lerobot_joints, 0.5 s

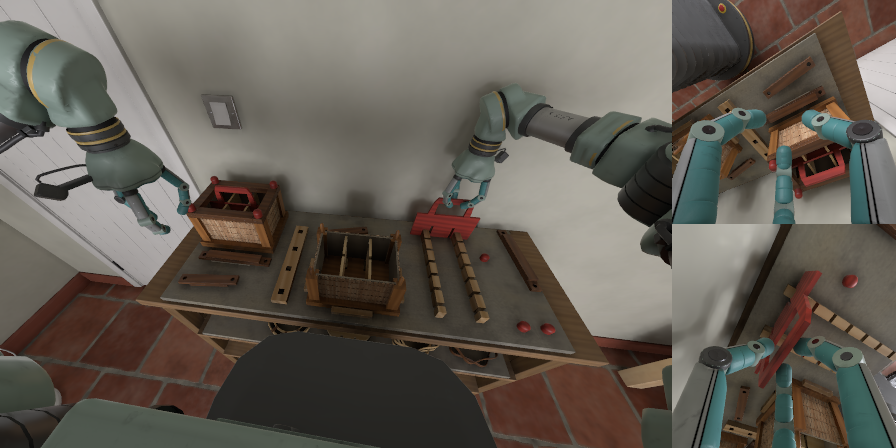R joints 102 30 -105 62 -110 105 -3, 624 -255 167, -1 0 -100, -100 -1 1, 25, tips 0 -20 147, 17 10 147, -18 10 147. L joints 102 72 -76 117 -131 144 81, 373 383 265, 0 -1 -100, 0 100 -1, 44, tips 0 30 146, 26 -15 146, -26 -15 147. Torso joints 382. Base. Camera 107 12 568, 69 9 -72, 13 -99 0
{"right_j1.pos": 101.5, "right_j2.pos": 30.0, "right_j3.pos": -104.7, "right_j4.pos": 62.5, "right_j5.pos": -110.2, "right_j6.pos": 105.2, "right_j7.pos": -2.8, "right_grip.pos": 17, "right_thumb_x.pos": 0.0, "right_thumb_y.pos": -20.5, "right_thumb_z.pos": 146.6, "right_index_x.pos": 17.3, "right_index_y.pos": 9.9, "right_index_z.pos": 146.7, "right_middle_x.pos": -17.8, "right_middle_y.pos": 10.2, "right_middle_z.pos": 146.5, "left_j1.pos": 102.5, "left_j2.pos": 72.1, "left_j3.pos": -75.6, "left_j4.pos": 116.6, "left_j5.pos": -130.9, "left_j6.pos": 144.3, "left_j7.pos": 80.7, "left_grip.pos": 31, "left_thumb_x.pos": 0.0, "left_thumb_y.pos": 29.8, "left_thumb_z.pos": 146.4, "left_index_x.pos": 25.8, "left_index_y.pos": -15.0, "left_index_z.pos": 146.3, "left_middle_x.pos": -26.0, "left_middle_y.pos": -14.8, "left_middle_z.pos": 146.6, "t1.pos": 382.1, "forward.pos": 0.0, "left.pos": 0.0, "turn_left.pos": 0.0}

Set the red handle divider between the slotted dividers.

{"right_j1.pos": 101.5, "right_j2.pos": 30.0, "right_j3.pos": -104.6, "right_j4.pos": 62.6, "right_j5.pos": -110.2, "right_j6.pos": 105.0, "right_j7.pos": -2.7, "right_grip.pos": 10, "right_thumb_x.pos": 0.0, "right_thumb_y.pos": -15.5, "right_thumb_z.pos": 146.6, "right_index_x.pos": 12.3, "right_index_y.pos": 6.9, "right_index_z.pos": 146.7, "right_middle_x.pos": -13.8, "right_middle_y.pos": 8.2, "right_middle_z.pos": 146.5, "left_j1.pos": 102.5, "left_j2.pos": 72.1, "left_j3.pos": -75.6, "left_j4.pos": 116.6, "left_j5.pos": -130.9, "left_j6.pos": 144.2, "left_j7.pos": 80.7, "left_grip.pos": 31, "left_thumb_x.pos": 0.0, "left_thumb_y.pos": 29.2, "left_thumb_z.pos": 146.6, "left_index_x.pos": 25.5, "left_index_y.pos": -14.9, "left_index_z.pos": 146.3, "left_middle_x.pos": -26.3, "left_middle_y.pos": -14.9, "left_middle_z.pos": 146.5, "t1.pos": 382.1, "forward.pos": 0.1, "left.pos": 0.0, "turn_left.pos": 0.0}
